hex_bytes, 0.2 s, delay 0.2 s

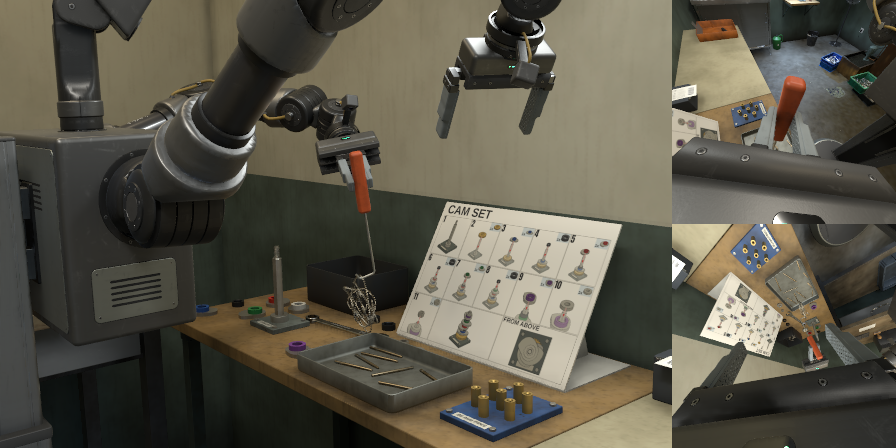R 198 48 1036, -14 82 55, -97 0 -25, 110. L 36 153 1333, 18 46 -87, -98 15 -12, 21. Base. Camera 502, 0 17 99, 100 3 0

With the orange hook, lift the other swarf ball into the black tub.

800800800800800800000800800800800800800FFF800800800
